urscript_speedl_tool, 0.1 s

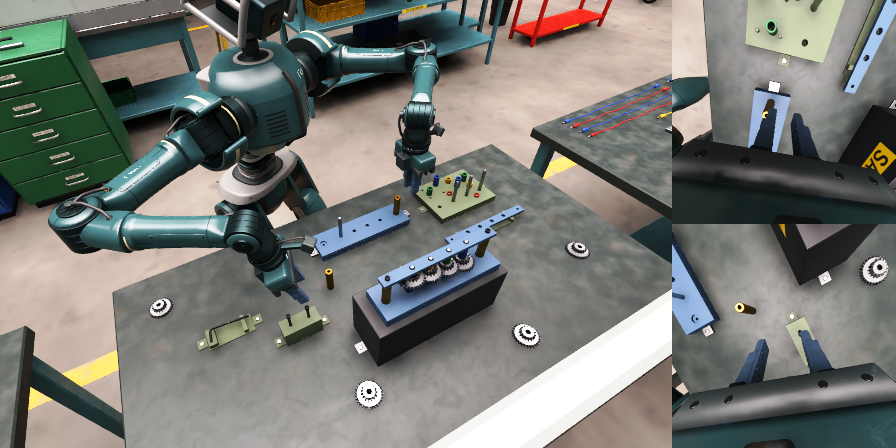R -113 650 444, 33 94 7, 22 0 -98, 46. L 165 643 752, 1 100 1, 44 0 -90, 22. Base. Camera 779, -4 72 69, 100 6 0

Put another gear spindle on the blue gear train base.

speedl(in_tool([0.000, 0.000, 0.000, 0.00, 0.00, 0.00]), a=5) # right
rq_move(148) # right
speedl(in_tool([0.229, 0.022, 0.004, 0.05, -0.01, 0.00]), a=5) # left
rq_move(204) # left
set_base([0.000, 0.000, 0.00])
